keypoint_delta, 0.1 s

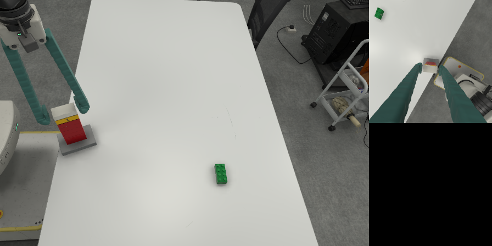R -289 644 474, 2 100 3, -90 3 -43, 80. Camera 825, 8 82 57, 100 -10 0

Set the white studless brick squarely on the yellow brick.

R503501496493501509493499509
